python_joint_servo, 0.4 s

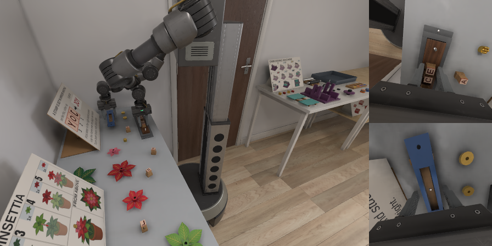R joints 30 -4 -9 51 -7 -81 -89, 578 -169 825, 0 0 -100, -96 -27 0, 60. L joints 60 -7 -115 82 -65 -26 106, 338 -20 847, -1 1 -100, 96 28 0, 32. Torso joints 940. Base. Camera 194 921 1441, -10 -84 -54, -99 11 1
right.servo_j([0.518, -0.070, -0.158, 0.893, -0.123, -1.413, -1.555])
right.gripper.move(0.060)
left.servo_j([1.049, -0.117, -2.014, 1.427, -1.133, -0.454, 1.845])
left.gripper.move(0.032)
torso.move(0.940)
base.move(0.000, 0.000, 0.000)

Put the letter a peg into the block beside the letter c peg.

right.servo_j([0.519, -0.070, -0.157, 0.890, -0.124, -1.412, -1.555])
right.gripper.move(0.033)
